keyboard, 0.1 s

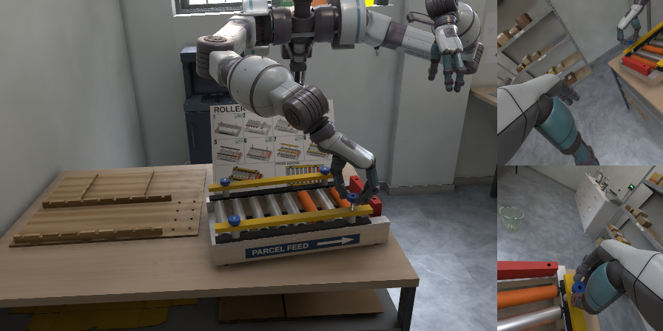R 235 505 905, 2 100 3, 90 0 -44, 21, tips 22 37 153, 33 78 154, 9 78 154. L 602 332 1311, 0 100 0, -4 0 100, 119, tips 21 14 152, 30 -130 154, 6 -130 154. Base. Camera 1512, -2 42 91, 100 5 0

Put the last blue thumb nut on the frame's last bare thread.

R> f3 x15
